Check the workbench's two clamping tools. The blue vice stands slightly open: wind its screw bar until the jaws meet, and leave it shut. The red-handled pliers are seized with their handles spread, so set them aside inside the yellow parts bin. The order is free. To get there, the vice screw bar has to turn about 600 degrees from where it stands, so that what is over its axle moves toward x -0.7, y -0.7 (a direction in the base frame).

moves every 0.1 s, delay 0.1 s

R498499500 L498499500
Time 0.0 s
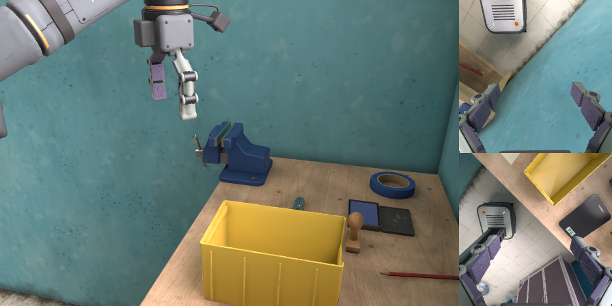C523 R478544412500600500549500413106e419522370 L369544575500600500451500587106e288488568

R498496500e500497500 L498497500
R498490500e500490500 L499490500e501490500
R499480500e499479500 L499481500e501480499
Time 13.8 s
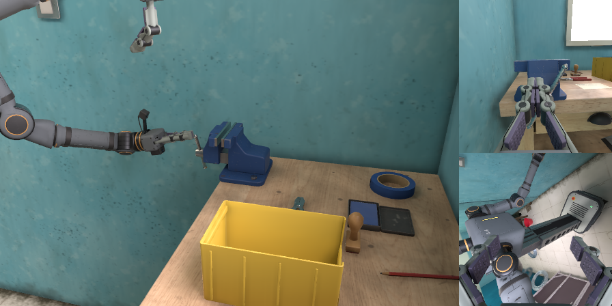C523 R454513441447567552547575453106e420504371 L472608548592475469468500405000e354589533

L517495485500505499500
L509496489
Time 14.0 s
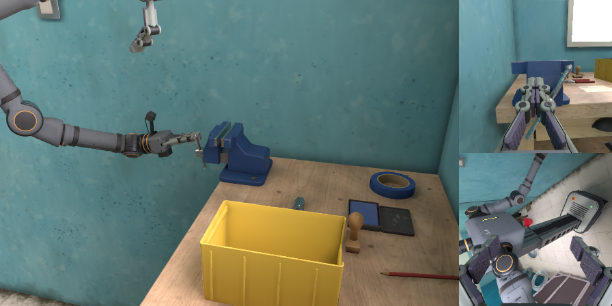C523 R454513441447567552547575453106e420504370 L477607545591474467466500406000e358587534

hold
hold
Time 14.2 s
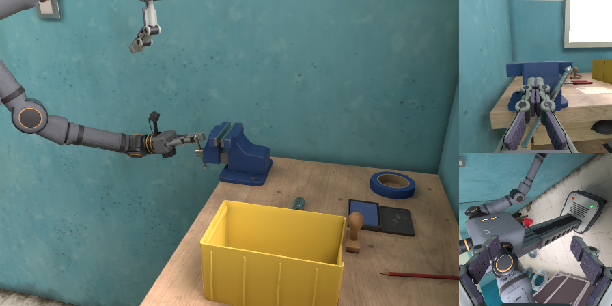C523 R454513441447567552547575453106e420504370 L478607543590473465464500407000e360586534

hold
hold
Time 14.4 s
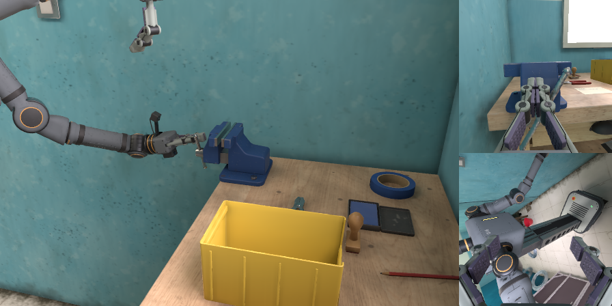C523 R454513441447566552547575453106e420504370 L478607543590474465463500407000e360586534

L498498498500502499500
L497497494499504499500
L495498487499507499500
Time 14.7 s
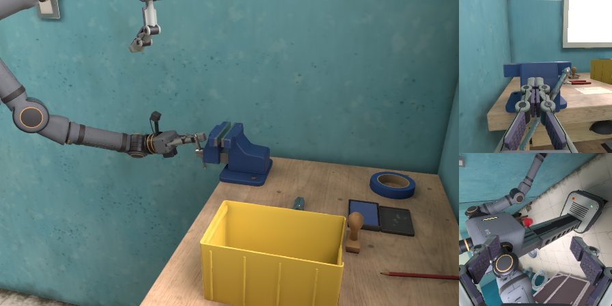C523 R454513441447566552547575453106e420504370 L478607543589473464463500407000e360586534

L494499481500510501500
L492504476502513503500
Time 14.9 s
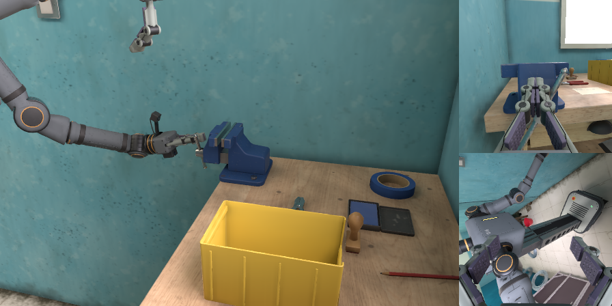C523 R454513441447566552547575453106e420504370 L478606541588473461459500409000e361586534

L492510473503514506500
L491520472505514509500
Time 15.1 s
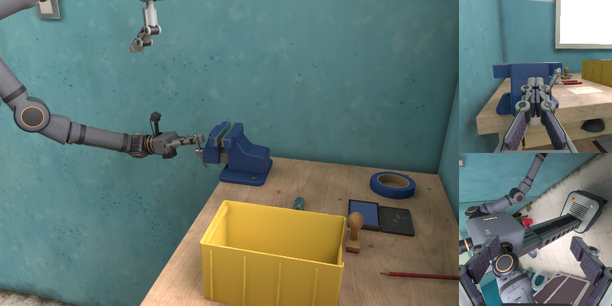C523 R454513441447567552547575453106e420504371 L477607538586475455454500411000e361585535

L491528473507512512500
L493535481510508514500
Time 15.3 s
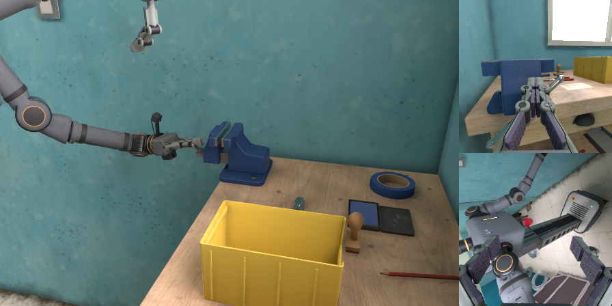C523 R454513441447567552547575453106e420505371 L477610534583479449447500415000e362585534

R497500499 L496540491511503516500
L500540504511498516500
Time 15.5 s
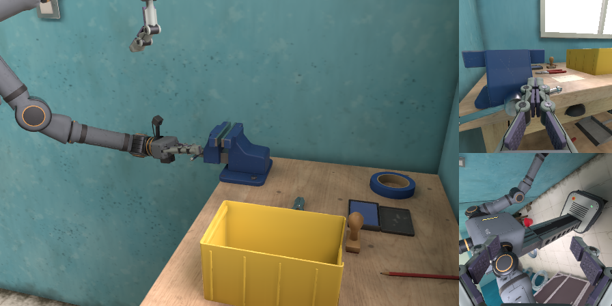C523 R454513440447567552547575453106e420505370 L476614531582488444444501417000e362585534

R499500502 L502541515509492516500
L505537525507487514500
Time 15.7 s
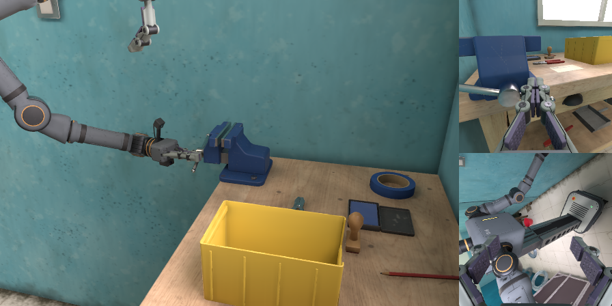C523 R453513440447567552547575453106e419504370 L476619531583498444444501417000e361585534

L508527534505483511500
L510512539503481506500
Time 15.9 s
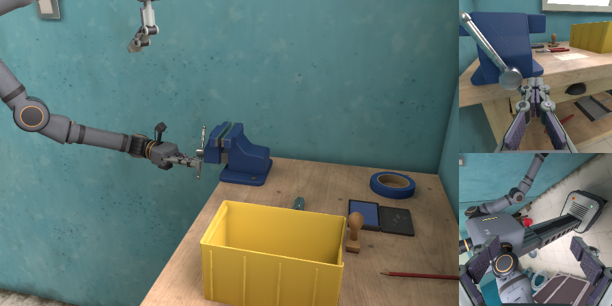C523 R454513440447567552547575453106e419503371 L477625534586506450450500414000e360586534

R498499501 L511500541500480501500
L511487539498481494500
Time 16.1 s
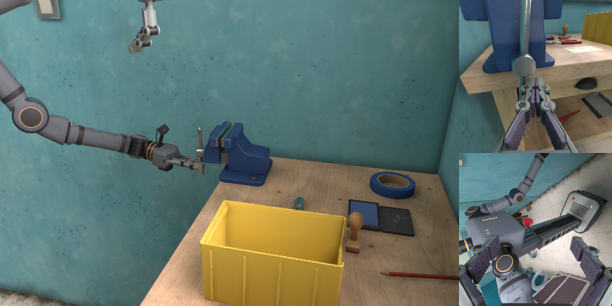C523 R454513440447566552547575453106e419503371 L478628539590510458458500409000e359586534

L510477536496482489500
L508467528495486485500
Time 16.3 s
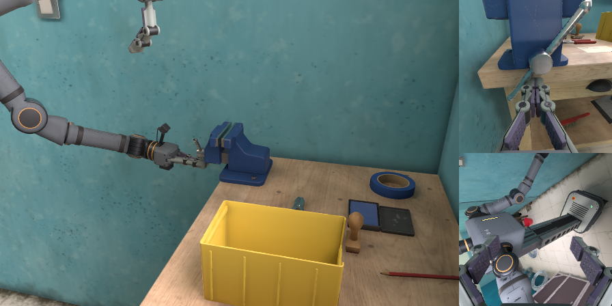C523 R454513440447566552547575453106e419504370 L480626544594507467467500406000e359587534

L504461518495491482500
L500458504495498481500
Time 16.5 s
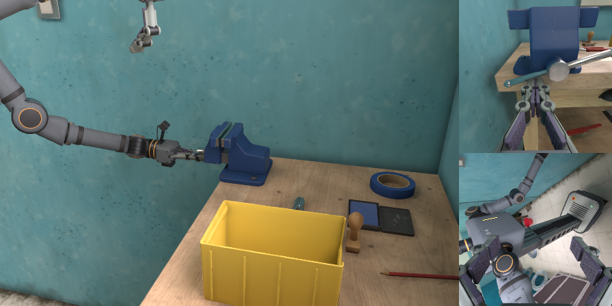C523 R454513441447566552547575453106e420504371 L481622549597499475475500403000e359587534

R497499499 L497457493495504480500
L495459483495510482500
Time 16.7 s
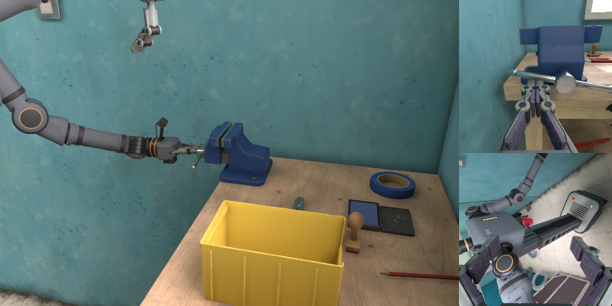C523 R454513441447566552547575453106e420505371 L482618550597492476476500403000e359587534

L492464474495514485500
L489478466496518492500
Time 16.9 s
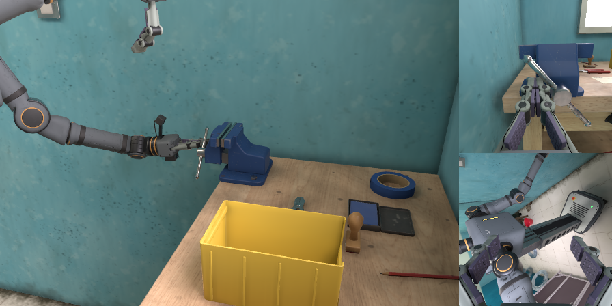C523 R455513441447566552547575453106e420504371 L481610548594479472471500404000e361586535

R496500499 L488491461498519497500
L489504460501520503500
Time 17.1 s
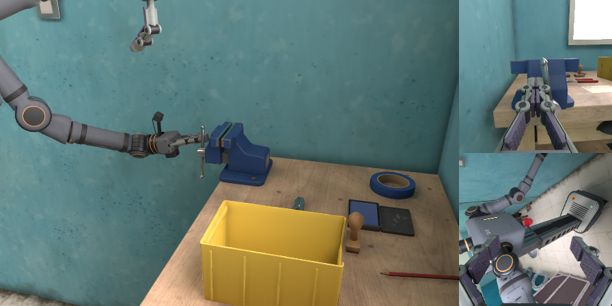C523 R454513441447567552547575453106e420504371 L480607543590474464463500407000e362585535

L489514461504519507500
L490524466507516511500
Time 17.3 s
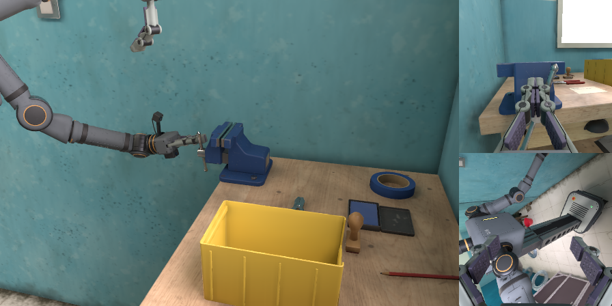C523 R454513442447567552547575453106e420504371 L479607538586475455454500411000e363585535

L491533474509511514500
L495539487510505516500
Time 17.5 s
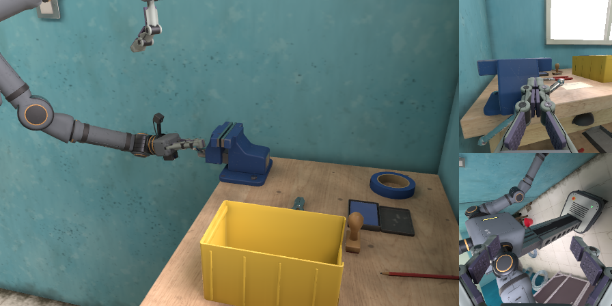C523 R454513441447567552547575453106e420504370 L478610532583481447446501416000e363584535

L499542499510500517500
L502541511510495517500
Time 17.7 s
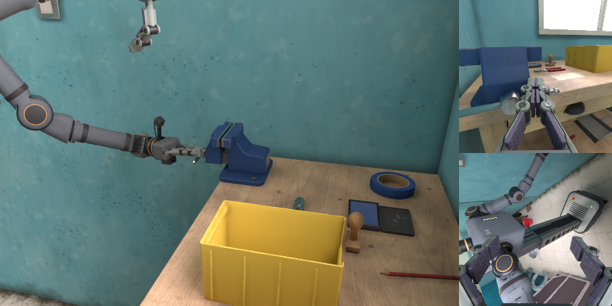C523 R454513440447566552547575453106e420504370 L477615530582490444443501418000e363584535

R499500501 L504540521509490516500
L506533530507485513500
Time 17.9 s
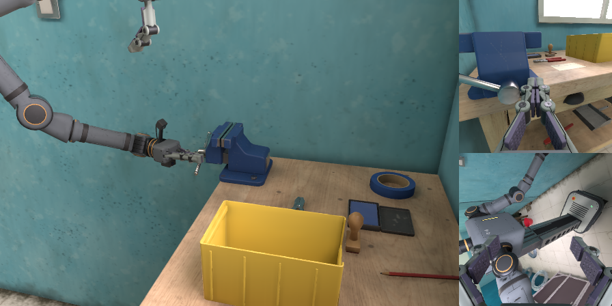C523 R453513441447567552547575453106e419503371 L478621531583500445445501417000e363585535

L509521537504482508500
L509508540502480504500
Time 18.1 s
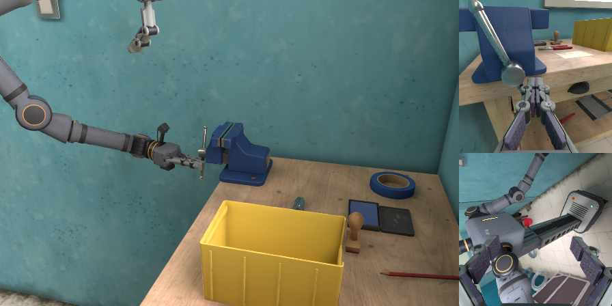C523 R454514440447566552547575453106e419503370 L479626534587508451451500413000e362585534

R498498502 L509498539499481499500
L508490535498483496500
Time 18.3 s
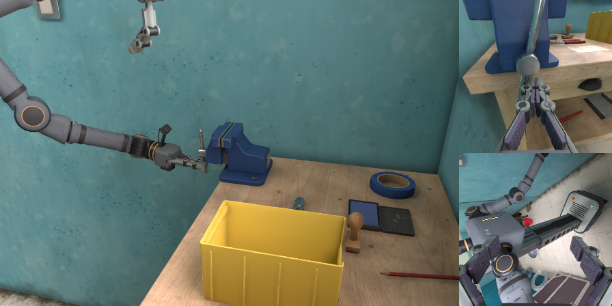C523 R454514440447566552547575453106e419503370 L480628540591510460460500408000e361586534

L507486529498486494500
L504485520498490493500
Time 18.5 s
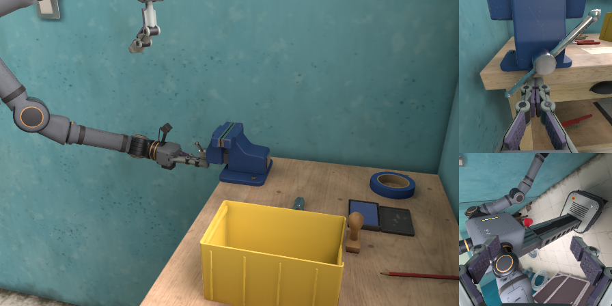C523 R454513441447566552547575453106e419503371 L481626545595507468468500405000e360586534

L502486513498493494500
hold
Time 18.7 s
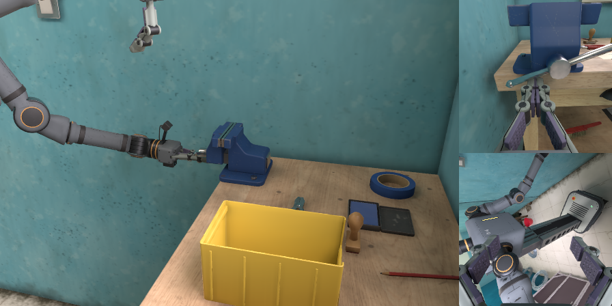C523 R454513441447567552547575453106e419504371 L482624548596504473473500404000e360586534

L500493503
R498500500
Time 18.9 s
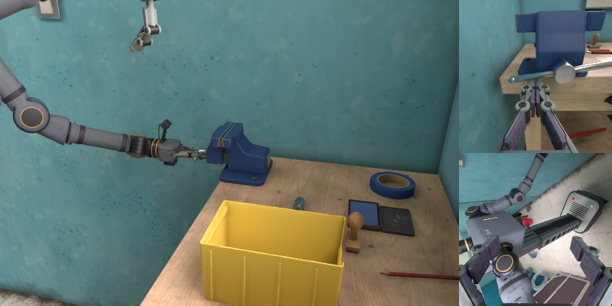C523 R454513441447566552547575453106e420504371 L483623549597501475475500403000e360586534

L499498501500500499500
hold
